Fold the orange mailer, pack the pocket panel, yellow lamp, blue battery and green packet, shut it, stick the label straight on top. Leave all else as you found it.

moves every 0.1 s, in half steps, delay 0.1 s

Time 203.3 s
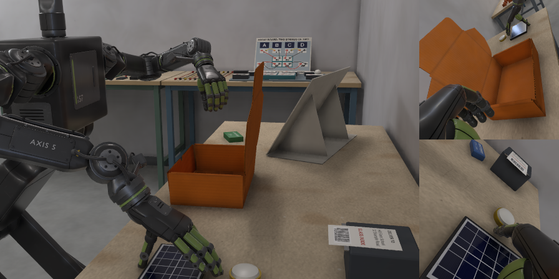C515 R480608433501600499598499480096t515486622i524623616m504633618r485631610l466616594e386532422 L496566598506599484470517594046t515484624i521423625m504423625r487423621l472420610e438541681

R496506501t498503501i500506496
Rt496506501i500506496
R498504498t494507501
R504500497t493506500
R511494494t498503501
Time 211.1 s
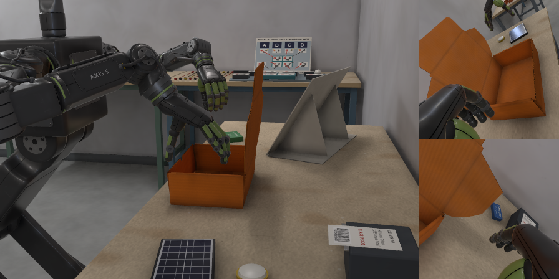C515 R490569473501600500600499491096t515488623i521606624m504606625r487606621l472604602e408533424 L496566598506599484470517594046t515484624i521423625m504423625r487423621l472420610e438541681

R488538403500494500500
R489542405500494500500
R489544405500494500500
R490542411500494500500
R491526447
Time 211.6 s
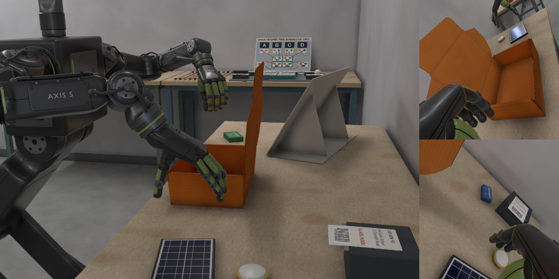C515 R487580446501600500600499497096t515488623i521606624m504606625r487606621l472604602e390530421 L496566598506599484470517594046t515484624i521423625m504423625r487423621l472420610e438541681

R495508483
hold
hold
hold
hold
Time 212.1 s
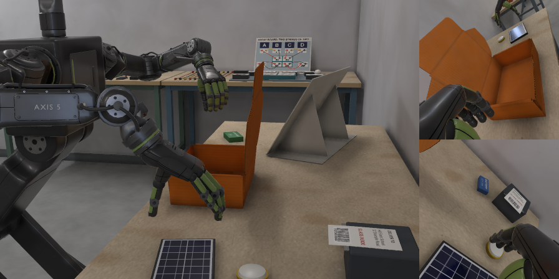C515 R486584438501600500600499498096t515488623i521606624m504606625r487606621l472604602e387530421 L496566598506599484470517594046t515484624i521423625m504423625r487423621l472420610e438541681

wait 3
Ri501507497m500509499r500508498l498504498
Ri502507497m500516495r498515494l497505497
Ri502507497m500516495r498515493l497504497
Ri501507497m500513495r498515492l497504497
Ri500507497m500508497l498506495
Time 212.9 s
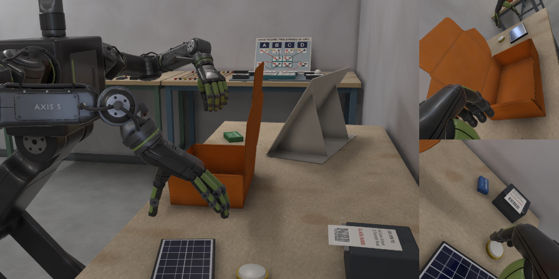C515 R486584438501600500600499498096t515488623i523610622m504621622r486620616l469608600e387530421 L496566598506599484470517594046t515484624i521423625m504423625r487423621l472420610e438541681

Ri500506497m500506498r499507496l497508494
Ri501506496m500505498
Ri501506497m500505499
Ri501506496
Ri500506496
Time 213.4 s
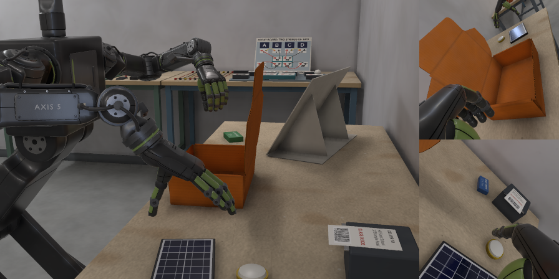C515 R486584438501600500600499498096t515488623i523619618m504632618r484631610l466616593e387530421 L496566598506599484470517594046t515484624i521423625m504423625r487423621l472420610e438541681

Ri500508494
Ri500508495
R498504500
R490536504500498498500
R483570505
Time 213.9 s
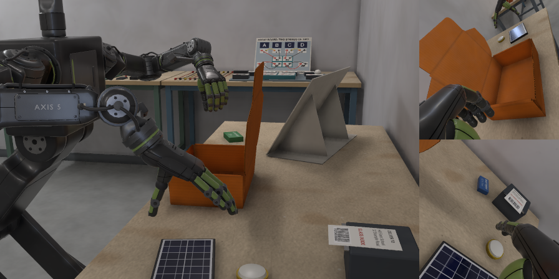C515 R486584438501600500600499498096t515488623i524630610m504634618r484631610l466617593e387530421 L496566598506599484470517594046t515484624i521423625m504423625r487423621l472420610e438541681

R484586503500500498500
R492588499
R496574501
R498556502
R500528500
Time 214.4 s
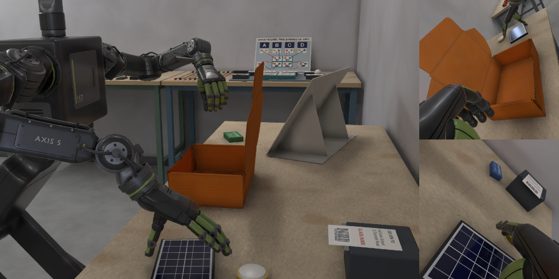C515 R483606439502600500600498499096t515488623i524631610m504634618r484631610l466617593e387533422 L496566598506599484470517594046t515484624i521423625m504423625r487423621l472420610e438541681

Rt498501500
Rt496504501
Rt497503501
Rt498501501
R504500497t497500500
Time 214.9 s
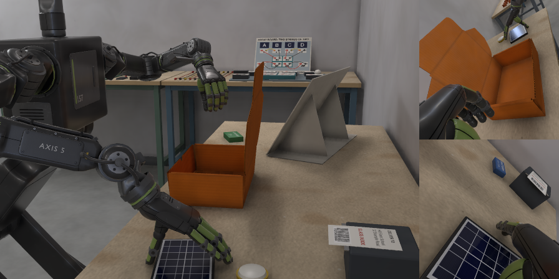C515 R483608439501600500600499499096t513487622i524631610m504634618r484631610l466617593e389534422 L496566598506599484470517594046t515484624i521423625m504423625r487423621l472420610e438541681

R512496498t494499499
R520494497t492499498
R526496498t494501499
R520502501
R510506500t500501500e512500500
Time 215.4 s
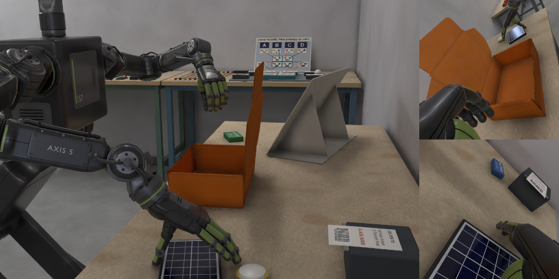C515 R488608439502600500600498499096t505485620i524631610m504634618r484631610l466617593e392536422 L496566598506599484470517594046t515484624i521423625m504423625r487423621l472420610e438541681

Rt502500500
hold
hold
Rt510517505i497458515m500461507r503464512l507479514
Rt510518505
Rt509505504i498467509
